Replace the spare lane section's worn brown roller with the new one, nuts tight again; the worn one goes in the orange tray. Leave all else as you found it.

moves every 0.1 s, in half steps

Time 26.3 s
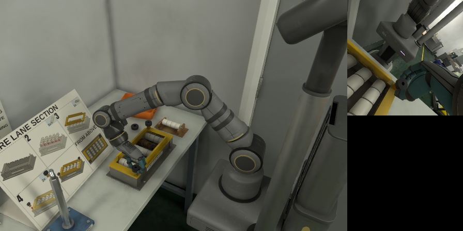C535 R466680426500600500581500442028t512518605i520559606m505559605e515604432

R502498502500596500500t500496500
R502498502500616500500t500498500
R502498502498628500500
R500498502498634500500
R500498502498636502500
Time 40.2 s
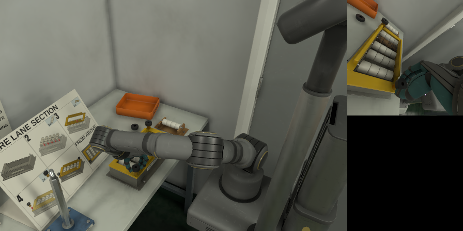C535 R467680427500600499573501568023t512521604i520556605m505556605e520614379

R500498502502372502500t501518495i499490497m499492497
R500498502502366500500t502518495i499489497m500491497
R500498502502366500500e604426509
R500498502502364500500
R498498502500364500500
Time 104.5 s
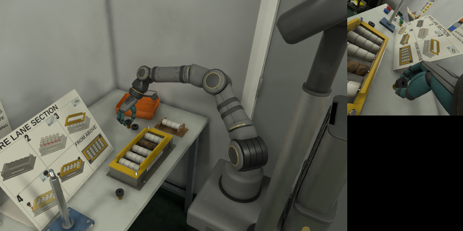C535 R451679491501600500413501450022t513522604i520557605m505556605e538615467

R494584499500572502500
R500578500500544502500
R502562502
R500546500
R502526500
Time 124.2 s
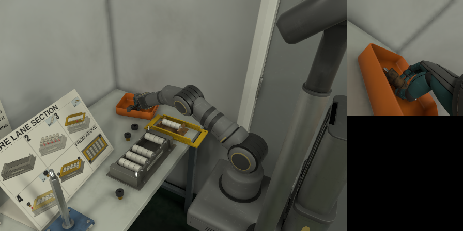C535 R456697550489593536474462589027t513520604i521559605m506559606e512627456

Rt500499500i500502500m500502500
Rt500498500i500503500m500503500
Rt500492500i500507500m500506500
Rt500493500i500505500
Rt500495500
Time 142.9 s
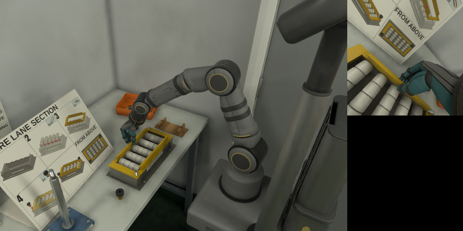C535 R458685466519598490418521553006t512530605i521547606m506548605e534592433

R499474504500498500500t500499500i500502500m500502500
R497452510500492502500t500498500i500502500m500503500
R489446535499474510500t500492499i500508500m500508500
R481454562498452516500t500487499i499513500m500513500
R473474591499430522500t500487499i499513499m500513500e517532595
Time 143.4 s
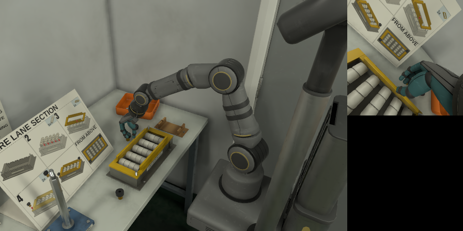C535 R457677471517598492411518543020t512523604i521555606m506556605e537592435

R467494606500416526500t500491500i499509500m500507500
R469514603502416527500
R475530589503426525500
R484542558503446519500
R492546531504462513500t501501500
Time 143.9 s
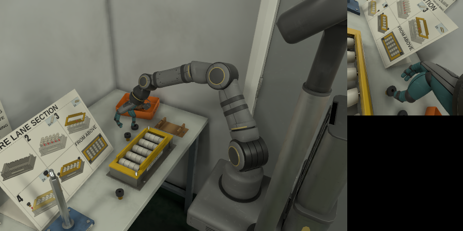C535 R451680490503600498401503490037t512514604i520564606m506563605e539605459

R497534510
hold
R500506500500498502500
hold
hold
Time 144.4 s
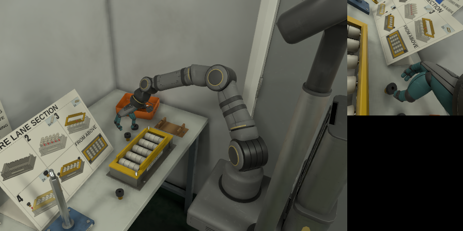C535 R450684491500600500402500482036t513515604i520564606m506563605e539609463

hold
hold
R502516500
R502534500
R502546500
R500546500
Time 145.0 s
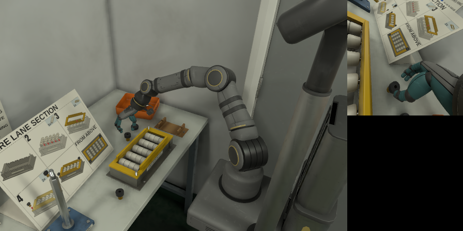C535 R450688491500600500402500482036t513515604i520564606m506563605e539611464

R500540500
R500534500
R500522500
hold
hold
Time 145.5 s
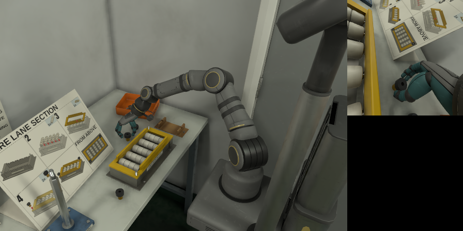C535 R450695491500600500402500482036t513515604i520564606m506563605e538614466

hold
Rt500503500i500496500m499498500
Rt500505500i500494500m499495500
Ri500494500
Rt500504500i500494500m500495500
Rt500504500i500494500m500496500
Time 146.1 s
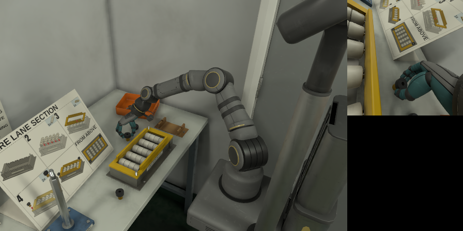C535 R450695491500600500402500482027t513519604i520558606m505559605e538614466

Rt500499500i500496500m500496500
Ri500499499m500495500
Rm500495500
Rt500501500i500498499m501500500
Rt500509499i500495499m500499499
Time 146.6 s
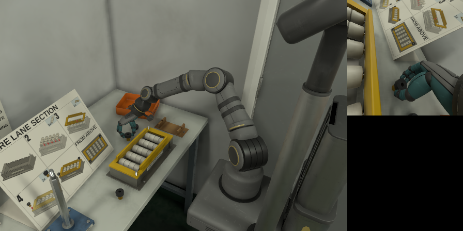C535 R450695491500600500402500482025t513517605i520556605m505554606e538614466

Rt501514497i499492499m500497498
Rt501512497i499494499
R500496500t501512497i499493498m500495498
R500480500i499492498
R500458500500496500500
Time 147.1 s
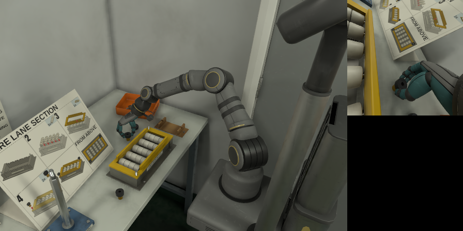C535 R450694491500600500402500482022t512520604i520555605m506555605e538613466

R500434500500474500500t502511498
R502416500500448500500
R506412503500424500500
R514416504500408500500t502513497
R532434504500400500500t502515496i498491497m499495498
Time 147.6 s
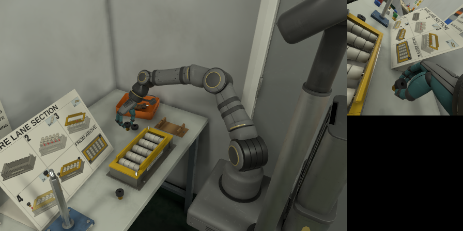C535 R451679491500600500415500448022t513519604i521554606m506554605e537615467

R550454507500398500500t502517496m499494498
R565474509500398498500i498490497
R575490511500400498500
R581498510498402498500
R581502510498408498500
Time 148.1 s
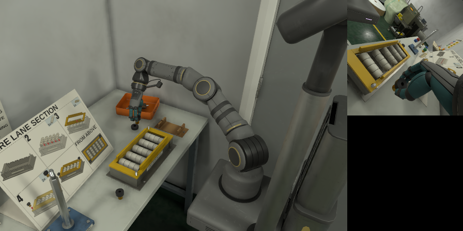C535 R463672493499600501470500404022t513520604i520554606m505554605e529626469

R570510508498424498500
R552518505500444498500
R530518502500466498500
R514510502
hold
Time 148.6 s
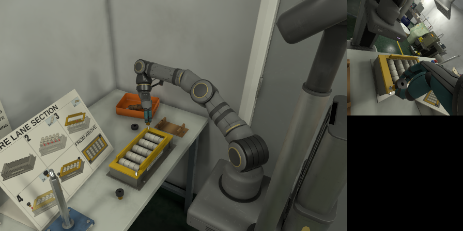C535 R473675494500600500509500400022t513520604i520554606m505554605e527628469

hold
hold
R500506498
R501512496
R503516496
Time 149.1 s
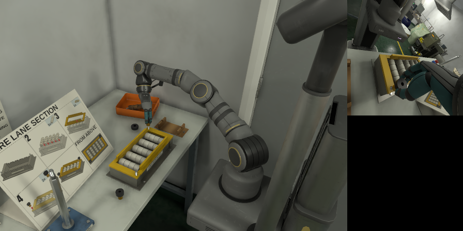C535 R473676494500600500509500400022t513520604i520554606m505554605e527629469

R502516498
R500514500
R500514500
hold
hold
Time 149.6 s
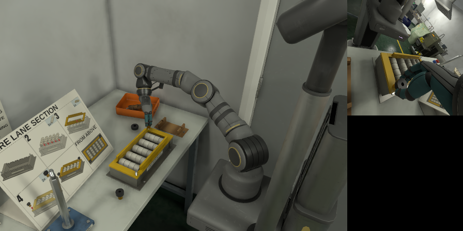C535 R474679494500600500509500400022t512520604i520554606m505554605e528629470

hold
R500500502500502500500
R500500502500506500500
R499500504500516500500
R499500504500528500500
R499500504500548500500
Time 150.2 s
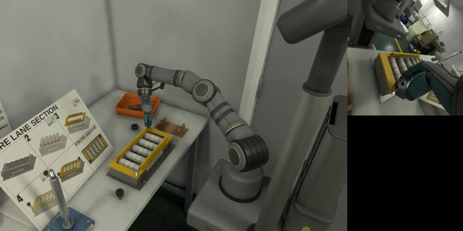C535 R473679494500600500502500400021t512521604i520555606m505554605e530628471

R499500504500570500500
R500500502500596500500t503515496i498488496
R500500502500616500500
R500498502500630502500
R502498502500636502500
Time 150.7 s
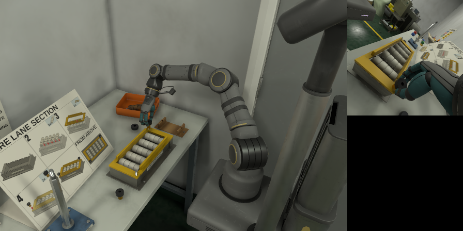C535 R473679494501600500440500420021t513520604i520554605m505554605e545615470

R502498502500638500500
R502500500500638500500
R502500500500638500500
R502500500502636500500
R502500500502622500500
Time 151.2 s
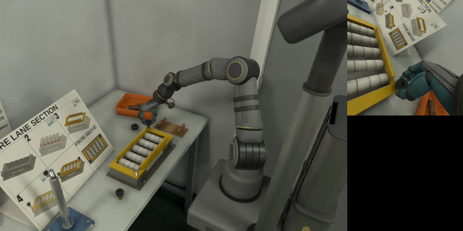C535 R473679494501600500400501505021t511520604i520554605m505554605e553596452

R502500500502608500500
R502500500500594500500
R502500498500586500500e450482424
R502500498500580500500
R500500498502578500500
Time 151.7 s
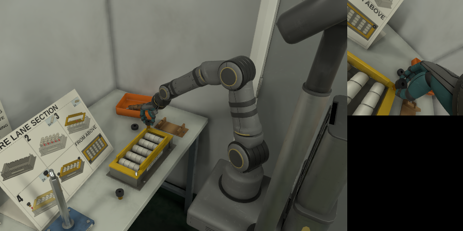C535 R473679494501600499426501568021t511520604i520554605m505554605e543590435

R500500498500584500500
R500500498502600500500
R500500500502616498500t506515496m500495498
R500498500504628499500e423530475
R500498500504634499500
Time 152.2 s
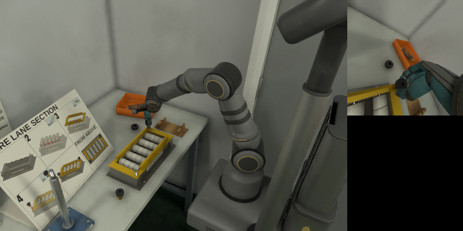C535 R474679494500600499489501599022t512520604i520555605m505554605e531592426

R498498500502638498500
R498500500502638498500
R496500497500638500500
R496500499502636500500
R496500499500636500500
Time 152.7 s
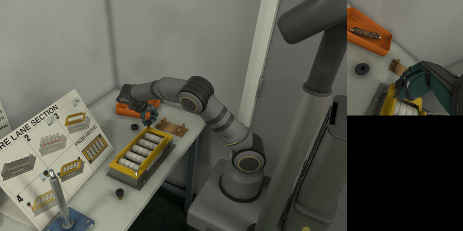C535 R474679494500600500577500564022t512520604i520554605m505554605e513606429

R496500499500630500500
R496500499498614500500
R498500500498590500500
R498500502498554500500
R498500502500526500500
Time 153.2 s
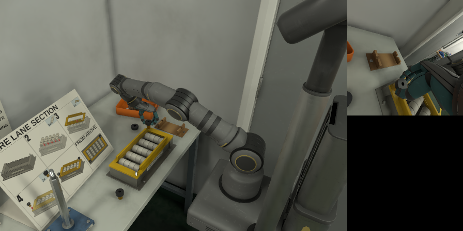C535 R474679494500600500600500494022t512521604i520555606m505555605e505623441

hold
hold
hold
R498500502500498502500t503509498i499492498m500496499
R498500502500494502500t501502500i500498500m500499500
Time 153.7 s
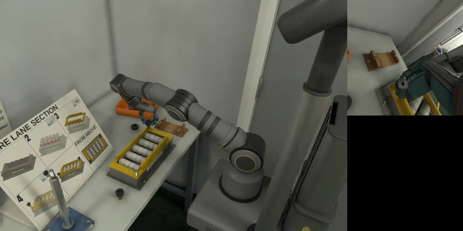C535 R474679494500600500600500491022t512521604i520555606m505555605e505623442

R498500502500484500500t500499500i500501500m500501500
R498500502500472500500t500498500i500501500m500501500
R498500502500452500500t500498500i500502500m500502500
R500500502500430500500t500497500i500502500m500503500
R500498502500404500500t500495500i500507499m500507500
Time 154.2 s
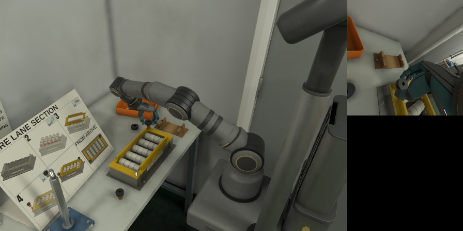C535 R473680494500600500598500521029t512518604i520559606m504559605e506618437

R500498500500384500500t501497500m501507500
R500498500500372500500i500504500
R500498498500366500500i500501500m501501500
R500498498500364500500
R500498498500362500500i500499500
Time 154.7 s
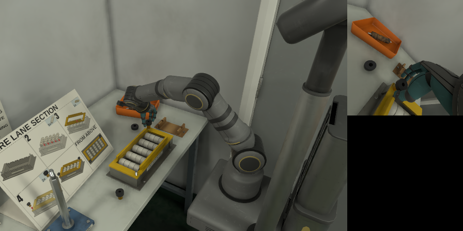C535 R473679494500600500543500590036t513515604i520564605m505564605e518600425

R500500498500362500500
R500500498500366500500
R500500498500378502500
R500500500498390502500
R500498502498402502500
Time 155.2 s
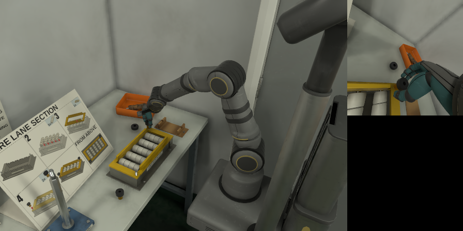C535 R473680493501600499455501589036t513515604i520563605m505563605e535590427

R501498504500412502500
R501496506502418502500
R501498504500424502500
R499498504498416502500
R497498504498404502500
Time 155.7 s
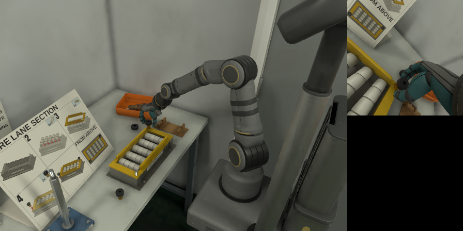C535 R474680494502600501412502548036t513515604i520563606m505563605e546590439

R495494503497388504500
R495492503497376506500e543558607
R497492504495370503500e523574606
R499494504495366503500e498586601
R502498502496364501500
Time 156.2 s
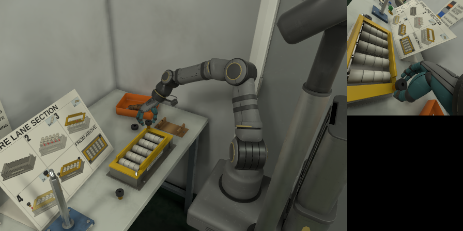C535 R473679494501600501408501461036t513515604i520563606m505563605e554602460

R502500502496364501500
R502500502498364500500
R502500502498366500500
R502500500498372498500
R502502500498388498500
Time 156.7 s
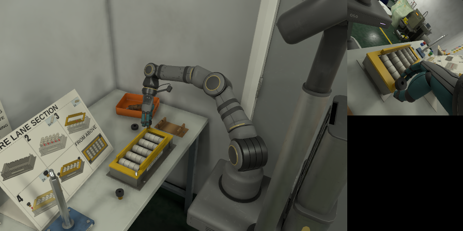C535 R473679494499600501487501401036t513515604i520563606m505563605e534625471

R502500498498416498500
R502500498498450498500
hold
hold
hold
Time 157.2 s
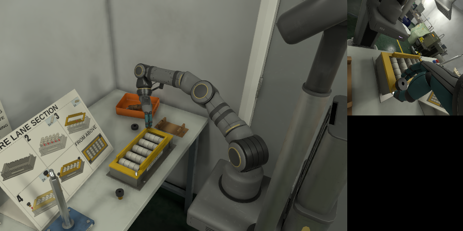C535 R473680494500600500509500400036t513515604i520563606m505563605e528630470

R500498500500502498500t500501500i500498500m500498500
R500498500500506500500t500505500i500494500m500495500
R500498500500516500500m500495500
R500498502500528500500i500494500m500495500
R500500500500548500500t500504500i500494500m500495500
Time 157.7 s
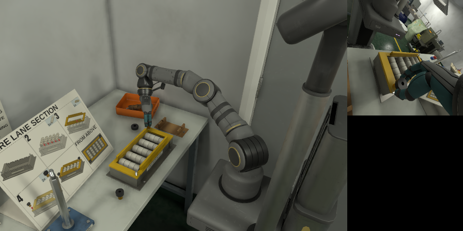C535 R473679494500600500499500400026t513519604i520557606m505558605e530628471

R500498500500568500500t500504500i500498500m500495500
R500498500500594500500t500499500i499499500m500495500
R500498502500616500500t501504499i499496499m500498499
R502498500500630500500t502510498i499493498m500496498
R502500500500636502500t502517496i499490497m499494497
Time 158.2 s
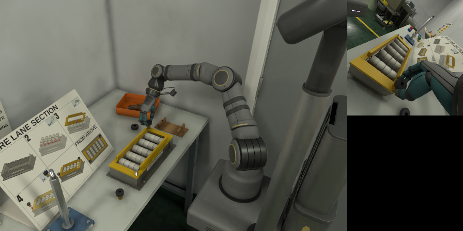C535 R473679494501600500433501426023t512520604i520555606m506555605e546615470

R502498500500638502500t503518495
R502498500500638502500i498490497m500493497
R502498498500638500500t504518495
R502500498500634500500
R500500498500620500500
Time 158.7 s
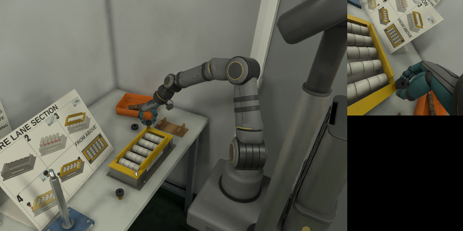C535 R473680494501600500401501515021t510521604i520555605m506554605e553596452

R500500498500606500500
R500500498502594500500
R500500498502586500500t506517496
R499498496502580500500e451488432
R498498498500576500500
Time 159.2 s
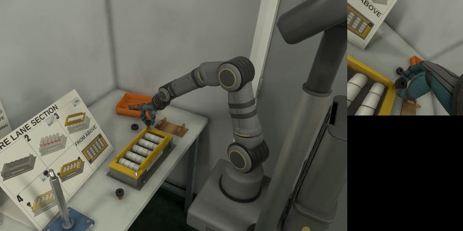C535 R474680494501600499431501572021t511521604i520555605m506555605e543590434

R498500498500582500500
R496500497502598500500
R496498497504616499500
R496498499504628499500
R496498499504634499500
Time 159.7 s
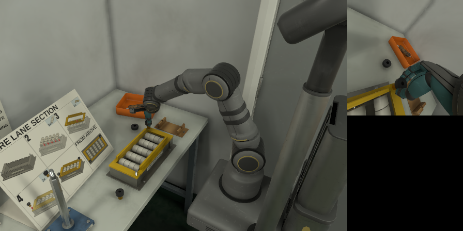C535 R474680494500600499499501600022t512521604i520556606m506555605e531592426

R496498499502636498500
R496498499502636498500
R494498499502636498500
R496500501500636498500
R496500501500636498500
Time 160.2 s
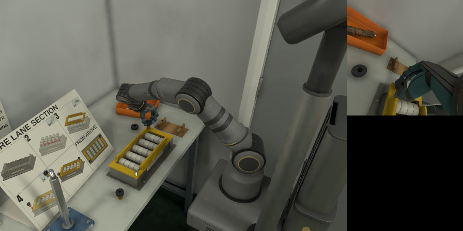C535 R474680494499600500583500556022t511521605i520555605m506555605e513606429

R496500501500630498500
R496500501500614498500
R498498502500588500500t507517495
R498498502500554500500
hold
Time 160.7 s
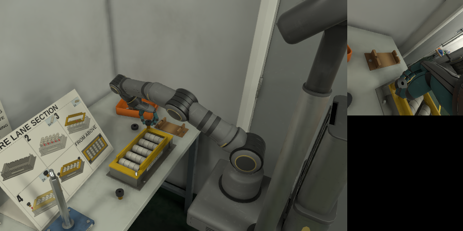C535 R474680494500600500600500492021t512522604i520556606m506555605e505622441

hold
hold
R499498504498498500500t504515496m499493498
R499498504500494500500t502507499i499495499m500497499
R499500504500484500500t500499500i500501500m501500500
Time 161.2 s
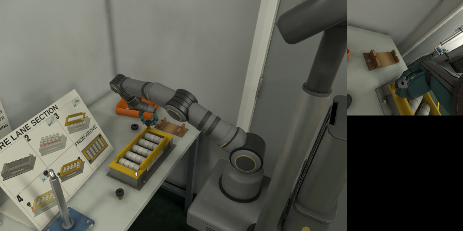C535 R474680494500600500600500492022t512521605i520557606m505555605e505623442

R499500504500472500500t500499500m501501500
R499500504500450500500t500498500i500502500m500502500
R499498504500430500500t500498500i500502500m500502500
R500498502500404500500t501496500i500504500m500504500
R500498500500384500500t501495500i500505500m500506500
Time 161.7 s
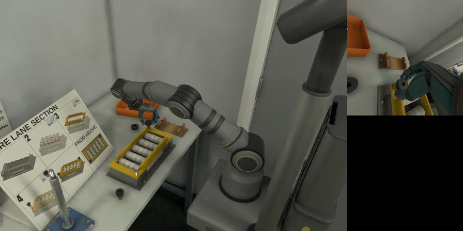C535 R473680494500600500594500535030t513518605i520561606m506560606e507615435

R500498500500370498500t500497500m500506499
R500498498500364498500m500503500
R498498498500362500500
R498498498500364500500i500500499m500499500
R500498498500364500500
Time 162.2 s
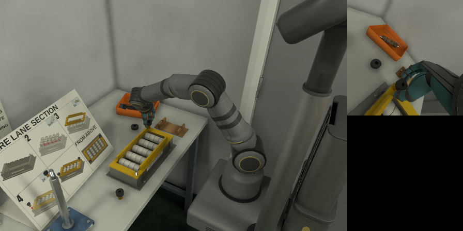C535 R473680494500600500524500597036t512515605i520563605m506564605e522597425

R500500498500366500500
R500500498500376502500
R500500500500388502500
R500498502500402502500
R501498504500412502500
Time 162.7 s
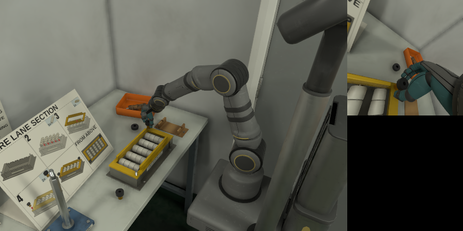C535 R473680493501600500443501582036t512515605i520563605m506563605e537590429

R501498504500420502500
R499496504500426502500
R497498504498420502500
R497496504498406502500
R497496504498390502500e556542601
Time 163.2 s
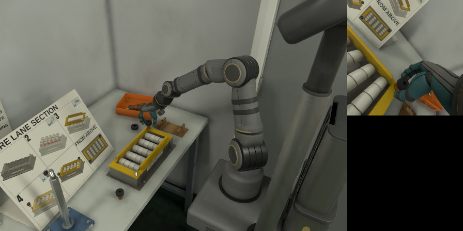C535 R474681494503600501407502536036t512515605i520563605m506563605e548591442

R497492504497378504500
R496492501495370503500
R497494504495364503500
R499498504495364503500
R502500502496364501500
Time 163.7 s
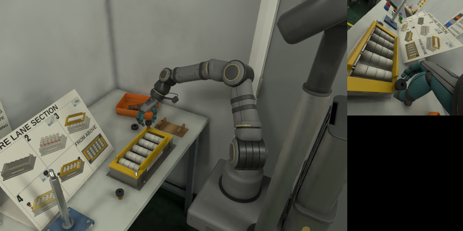C535 R473679494500600501416501445036t512515605i520563605m506563605e553605463

R502500502496364499500
R502500502498364498500
R502500502498370498500
R502502500498388498500
R502500498498412498500
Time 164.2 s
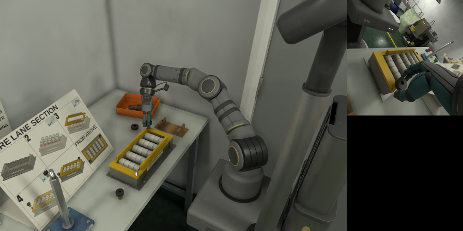C535 R473680494499600501492501400036t512515605i520563605m506563605e535625472

R502500498498446498500
hold
hold
hold
R500498500500504500500t500502500m500499500
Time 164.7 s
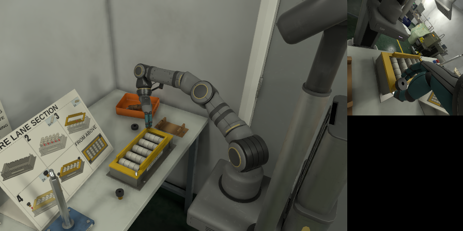C535 R473680494500600500509500400036t512515605i520563605m506563605e528630470

R500498500500506500500t500505500i500496500m500495500
R500498500500516500500t500505500
R500500500500528500500t500505500i500496500m500495500
R500500500500548500500t500505500i500496500m500495500
R500500500500568500500t501500500i500496500m500495500
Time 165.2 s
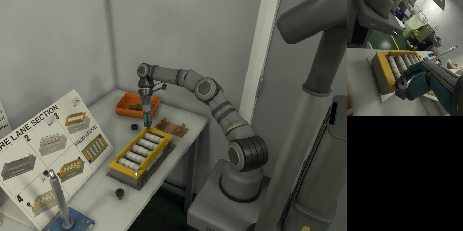C535 R473680494500600500490500400025t512520605i520558605m506557605e532627471

R500498500500594500500t501499500i500496500m500495500
R502498500500616500500t501504499i500501500m500499499
R502498500500630502500t502512497i499499499m499497498
R502500500500636502500t502518496i499496499m499495498
R502498498500638502500t503519495i499493499m499493498
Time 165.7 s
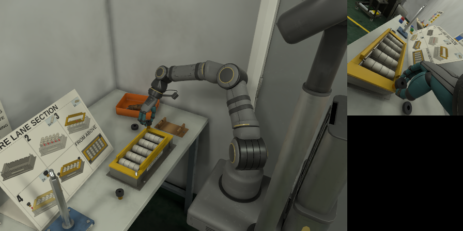C535 R473680494500600501419501441023t511521604i520557605m505555605e549611468

R500498498500638500500
R500500498500638500500
R500500498500634500500i499494498
R500500498500622500500m500494497
R500500498500606500500
